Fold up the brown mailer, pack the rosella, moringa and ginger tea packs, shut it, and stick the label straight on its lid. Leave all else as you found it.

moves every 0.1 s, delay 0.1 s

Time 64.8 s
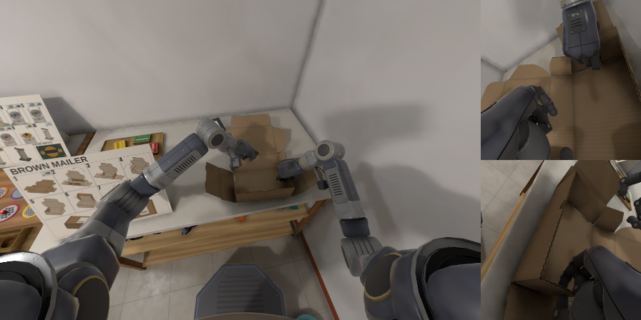C550 R550651341513598516401512510000t514536605i520550604m507545563r490543556l478541551e582626265 L502631349495600504413498452031t516485607i516422607m506456574r490460566l479461559e420604296

L475505516502514503500
L481512512502510503500
L488513507501506502500
L495508503500503501500
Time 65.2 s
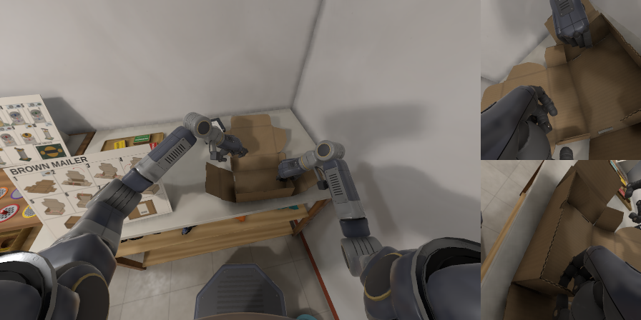C550 R550651341513598516401512510000t514536605i520550604m507545563r490543556l478541551e582626265 L492632356492599508405495468031t516485607i516422607m506456574r490460566l479461559e417602295

hold
hold
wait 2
L501500501
hold
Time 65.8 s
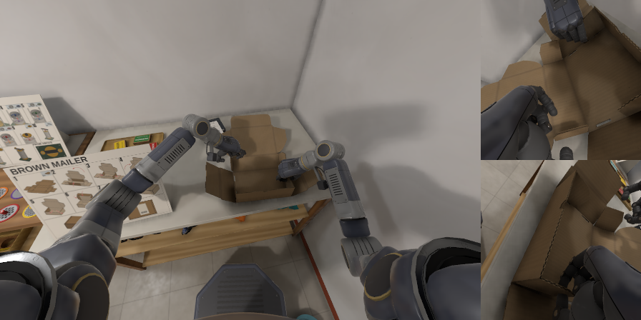C550 R550651341513598516401511510000t514536605i520550604m507545563r490543556l478541551e582626265 L490635357491599509404494472031t516485607i516422607m506456574r490460566l479461559e417603295

L501500500
L501500500
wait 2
L500509501t501495499i501505500
L500518501500499500500
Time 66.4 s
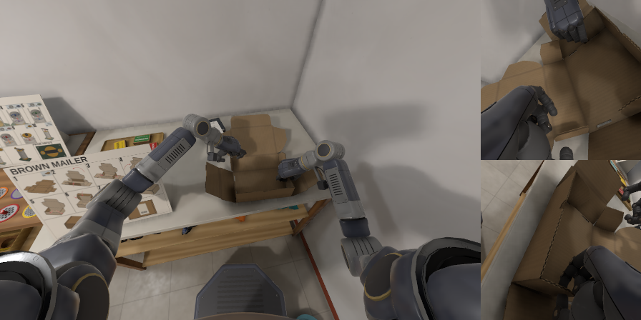C550 R550651341513598516401512510000t514536605i520550604m507545563r490543556l478541551e582626265 L490635357491599509404494472031t516485607i516422607m506456574r490460566l479461559e417603295

L500522501t500495499i500505500e500507494
L500521501t500496500i500505500e500506495
L500513501i500505500e500504496
Li501505500
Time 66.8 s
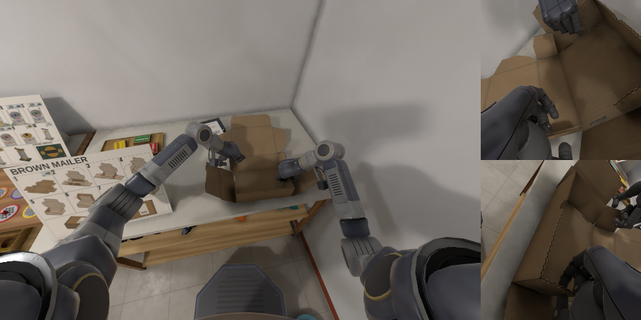C550 R550651341513598516401512510000t514536605i520550604m507545563r490543556l478541551e582626265 L490644357491599509404494471022t516479606i517428607m506456574r490460566l479461559e417606293

Lt500498500i500505500
Lt501497500i501505500
Lt501496500i501505500
L501500500t501496500i501505500
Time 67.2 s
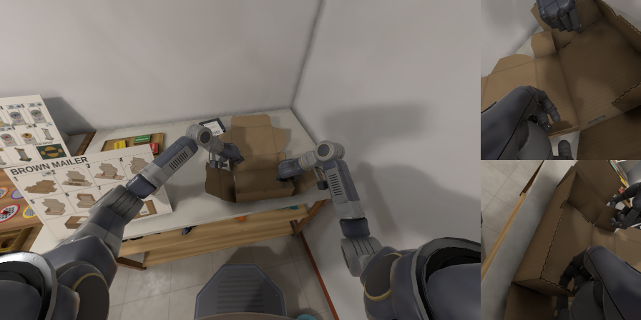C550 R550651341513598516401511510000t514536605i520550604m507545563r490543556l478541551e582626265 L490645357491599509404494471016t517476606i517434608m506456574r490460566l479461559e417606293

Lt500496500i500505500
Lt500497500i500505500
Lt500497500i500505500
Lt500496500i500505500
